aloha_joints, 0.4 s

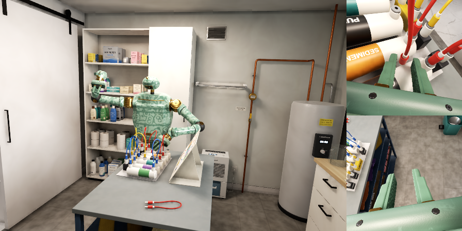R joints 105 76 -43 113 -130 120 -19, 434 -380 487, 73 13 -67, 24 -97 8, 28. L joints 40 54 -54 112 -134 39 2, 517 157 81, 57 -61 -55, -66 -74 13, 25. Torso joints 351. Base. Camera 2126 578 642, -97 -17 -17, -18 98 4
[0.706, 0.944, -0.935, 1.959, -2.338, 0.672, 0.031, 0.23, 1.825, 1.320, -0.756, 1.981, -2.263, 2.100, -0.335, 0.26, 0.351, 0.000, 0.000, 0.000]

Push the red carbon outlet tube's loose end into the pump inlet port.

[0.721, 0.901, -0.962, 1.929, -2.417, 0.673, 0.095, 0.23, 1.827, 1.320, -0.756, 1.981, -2.264, 2.102, -0.336, 0.26, 0.351, 0.000, 0.000, 0.000]
